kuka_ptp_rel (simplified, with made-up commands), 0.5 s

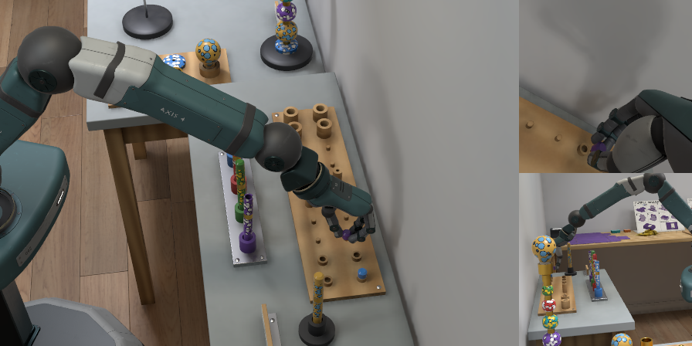R joints -7 31 88 24 0, 702 99 67, 0 0 -100, 99 13 0, 8, tips 16 35 124, 24 58 126, 7 58 126. Torso joints 491. Base. Camera 835 -831 1210, -20 65 -73, 96 27 -2

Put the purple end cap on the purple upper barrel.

PTP_REL {A1 -0.11, A2 -18.63, A3 15.15, A4 3.51, A5 0.09}
GRIP(0.0)
SET_thumb({thumb_x -0.5, thumb_y 2.8, thumb_z -0.8})
SET_index({index_x -0.3, index_y -2.7, index_z -0.6})
SET_middle({middle_x -0.7, middle_y -2.2, middle_z -1.5})
